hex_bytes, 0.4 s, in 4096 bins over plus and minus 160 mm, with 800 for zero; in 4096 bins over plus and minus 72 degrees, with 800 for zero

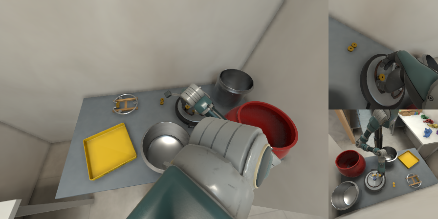R 110 574 432, 0 100 1, 10 -1 100, 38, tips 15 21 124, 24 74 125, 7 74 125, -10 40 66, -21 39 59. Base. Head -48 56. Camera 732, 0 83 56, 100 0 0

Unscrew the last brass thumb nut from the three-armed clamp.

6848F289B7FE801AEB9AC800800800800800800800800800800800800800800800800800800800800
